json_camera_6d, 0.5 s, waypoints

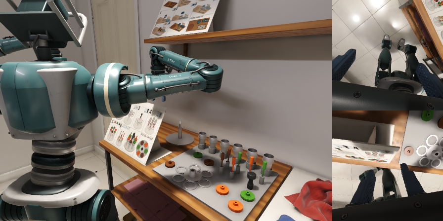R -37 -58 903, 0 96 28, 90 12 -42, 46. L -528 -133 907, 1 96 28, 100 1 -8, 110. Base. Camera 511, -1 -96 -28
{"right": {"position": [-0.037, -0.058, 0.903], "rotation": [0.435, -0.253, 0.864, 0.901, 0.122, -0.417], "gripper": 0.046}, "left": {"position": [-0.528, -0.133, 0.907], "rotation": [0.082, -0.277, 0.957, 0.997, 0.015, -0.081], "gripper": 0.110}, "base": [0.000, 0.000, 0.000]}

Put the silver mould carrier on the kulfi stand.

{"right": {"position": [0.074, 0.021, 0.801], "rotation": [0.650, -0.208, 0.731, 0.760, 0.173, -0.626], "gripper": 0.046}, "left": {"position": [-0.528, -0.133, 0.907], "rotation": [0.082, -0.278, 0.957, 0.997, 0.016, -0.081], "gripper": 0.110}, "base": [0.000, 0.000, 0.000]}
